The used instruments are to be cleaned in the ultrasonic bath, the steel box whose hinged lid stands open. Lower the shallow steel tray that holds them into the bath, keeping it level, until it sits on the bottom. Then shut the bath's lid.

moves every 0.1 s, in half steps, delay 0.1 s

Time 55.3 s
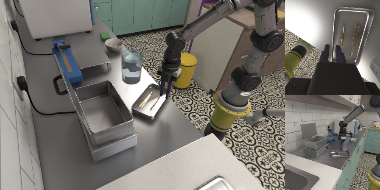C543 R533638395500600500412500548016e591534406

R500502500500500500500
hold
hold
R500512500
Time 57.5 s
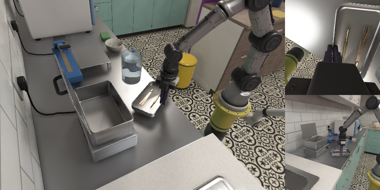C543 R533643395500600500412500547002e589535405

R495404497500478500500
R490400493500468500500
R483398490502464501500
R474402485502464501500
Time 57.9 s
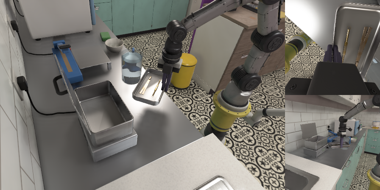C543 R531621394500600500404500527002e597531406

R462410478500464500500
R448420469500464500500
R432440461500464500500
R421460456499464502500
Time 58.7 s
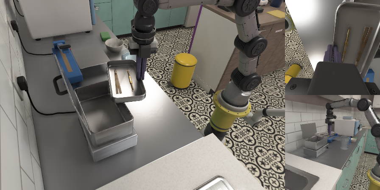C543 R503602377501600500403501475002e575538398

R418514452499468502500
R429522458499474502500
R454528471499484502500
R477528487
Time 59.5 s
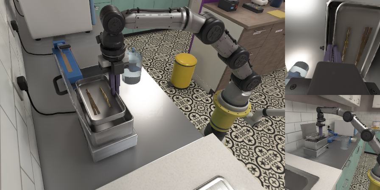C543 R485610366500600500412500453002e553557389

R497498501
R498504499
R500514500
R501520498
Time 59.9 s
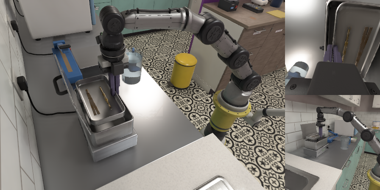C543 R484611366500600500412500453002e553557389

R501524498
R498528499
R498532499
R500536500
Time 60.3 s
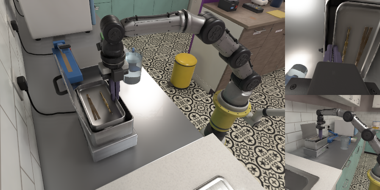C543 R484618366500600500412500453002e553557389

R500540500
R500542500
R500540500
R500532500
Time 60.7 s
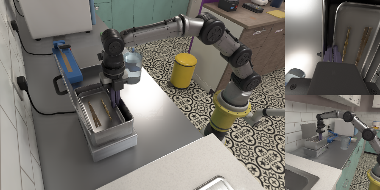C543 R484627366500600500412500453002e553558389

R500522500
R500514500
R498510499
R500506500
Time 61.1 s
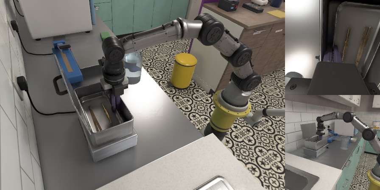C543 R484631366500600500412500453002e553559389

hold
hold
hold
R500500500500500500510
R500500500500500500507
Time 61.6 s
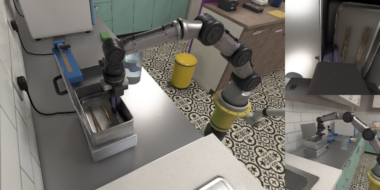C543 R484631366500600500412500453003e553558389

hold
hold
R500490500
R500470500
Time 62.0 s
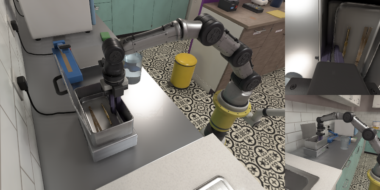C543 R484630366500600500412500453009e553559389

R498444499
R496420498
R493412497497500505500
R486418493493500514500
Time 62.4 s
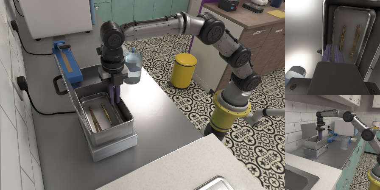C543 R483615366498600499412498453009e554557389

R478424490487500523516
R476430486484500528500
R472434484484500530500
R467436482484498530500
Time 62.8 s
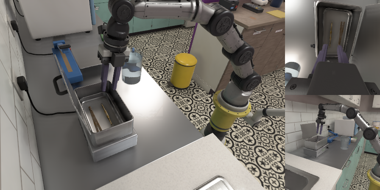C543 R478599363479597488414476455025e560550392

R465438481484500530500
R461438479484500530500
R459438478485500533500
R457438478485500533500
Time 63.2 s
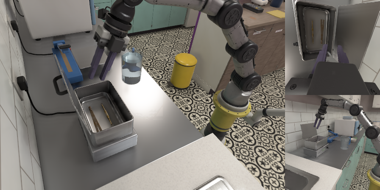C543 R470585358457587477423451459025e565545394

R457440475484500530500
R452444475484500530500
R450450474483500532500
R447462472484500530500
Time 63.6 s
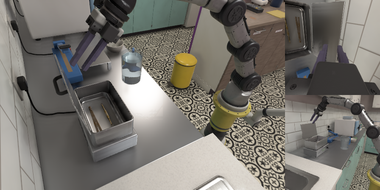C543 R459573353438572467437430466025e566545394

R445476472486500524500
R448490471491500520500
R457506475494500513500
R465524481
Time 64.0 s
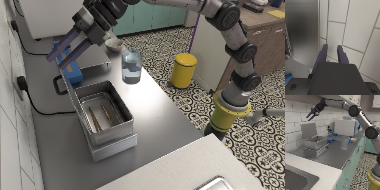C543 R448570347429559462448419472025e561549392

R475534488
R489536495
R498530499
hold
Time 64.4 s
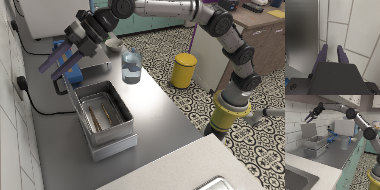C543 R445577345429559462448419472025e558552391

R500502500
hold
hold
R509500504503500493500
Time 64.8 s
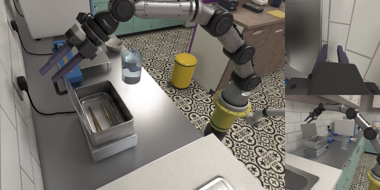C543 R445578345429559462448419472025e558552391

R518500509506500487500
R523500513510500483500
R526504515512500479500
R533506518510500478500
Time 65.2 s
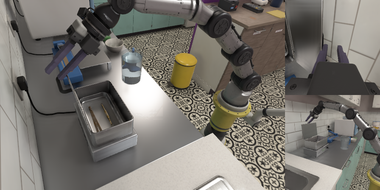C543 R450578348437570466439428467025e556554390

R539508521510500478500
R541516522512500479500
R541526522512500479500
R539540521512500475500
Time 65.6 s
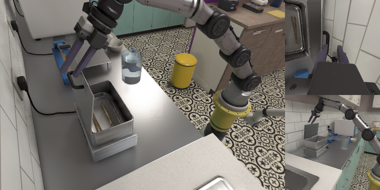C543 R458581352449581473428442461025e557553391

R541546522512500475491
R550544526511500481500
R559536530508500488491
R558540532503500493500
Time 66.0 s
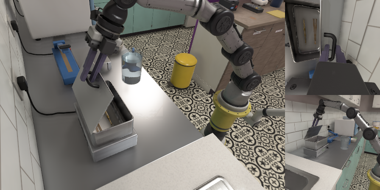C543 R469590358461590479421456458010e562548393

R554548530
R547554527
R539554521502500501497
R526548515
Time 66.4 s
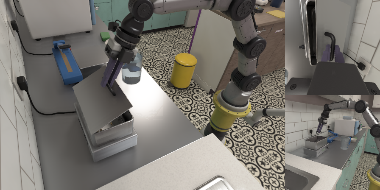C543 R480601364462590479420457458010e574540397

R517538510
R511526505501498498500
R507516503
R504510502
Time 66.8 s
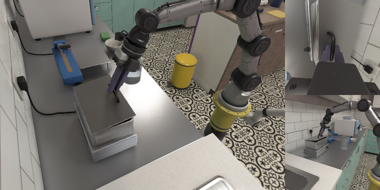C543 R482608365462590479420457458010e576539398

R504506502
R502504501
R502504501
R502502501
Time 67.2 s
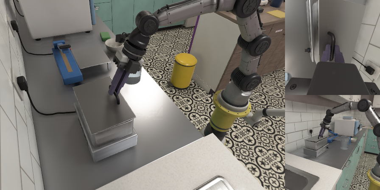C543 R483609365462590479420457458010e576539398

R502502501
R502504501
R502504501
hold
